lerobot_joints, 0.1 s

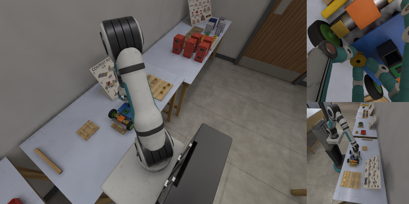R joints 33 31 116 1 33 -124, 455 -254 977, 0 1 -100, 0 100 1, 20, tips 0 -17 146, 89 -29 146, 11 15 146, -10 15 146, -90 -29 145. Torso joints 799. Base. Camera -17 124 1735, 32 -49 -81, -83 -55 0
{"j1.pos": 33.0, "j2.pos": 31.4, "j3.pos": 115.6, "j4.pos": 0.8, "j5.pos": 33.4, "j6.pos": -123.7, "grip.pos": 13, "thumb_x.pos": 0.0, "thumb_y.pos": -17.0, "thumb_z.pos": 145.8, "index_x.pos": 89.4, "index_y.pos": -29.1, "index_z.pos": 145.5, "middle_x.pos": 11.5, "middle_y.pos": 15.4, "middle_z.pos": 146.5, "ring_x.pos": -10.3, "ring_y.pos": 14.7, "ring_z.pos": 146.1, "little_x.pos": -89.6, "little_y.pos": -29.0, "little_z.pos": 145.2, "t1.pos": 798.5, "forward.pos": 0.0, "left.pos": 0.0, "turn_left.pos": 0.0}

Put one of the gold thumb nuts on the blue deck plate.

{"j1.pos": 33.1, "j2.pos": 31.4, "j3.pos": 115.5, "j4.pos": 1.2, "j5.pos": 33.4, "j6.pos": -124.3, "grip.pos": 3, "thumb_x.pos": 0.0, "thumb_y.pos": -5.5, "thumb_z.pos": 139.6, "index_x.pos": 89.8, "index_y.pos": -29.0, "index_z.pos": 145.2, "middle_x.pos": 4.8, "middle_y.pos": 6.4, "middle_z.pos": 141.2, "ring_x.pos": -3.6, "ring_y.pos": 6.3, "ring_z.pos": 140.7, "little_x.pos": -89.9, "little_y.pos": -29.3, "little_z.pos": 145.0, "t1.pos": 798.6, "forward.pos": -0.1, "left.pos": -0.2, "turn_left.pos": 0.0}
